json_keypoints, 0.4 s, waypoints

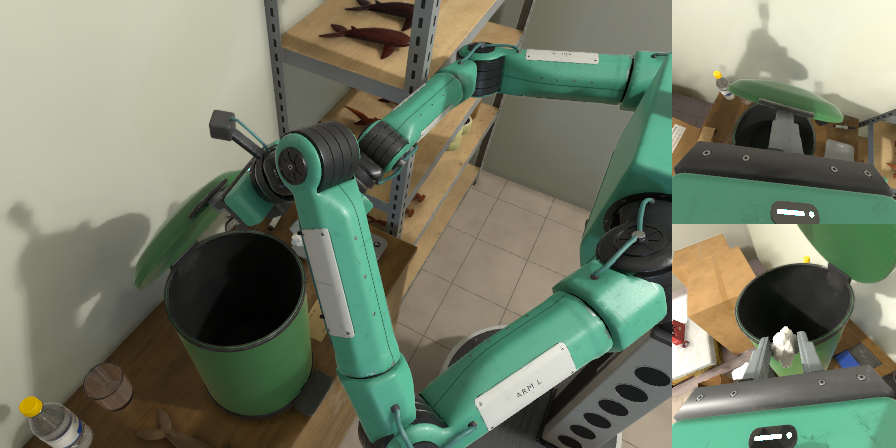R 570 364 392, 28 82 -51, 95 -33 -1, 35. L 617 489 572, 73 10 -67, 13 -99 -1, 0. Camera 243 797 1079, 33 -54 -77, -85 -52 0
{"right": {"points": [537.1, 266.1, 453.1, 544.3, 372.9, 392.2, 596.4, 355.0, 391.8]}, "left": {"points": [529.5, 477.4, 652.7, 618.7, 479.4, 571.8, 616.1, 499.3, 572.0]}}

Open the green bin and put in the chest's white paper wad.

{"right": {"points": [559.7, 332.2, 440.1, 566.6, 442.7, 386.9, 616.3, 427.4, 387.2]}, "left": {"points": [530.1, 478.0, 651.8, 619.4, 480.0, 571.0, 616.9, 499.8, 571.2]}}
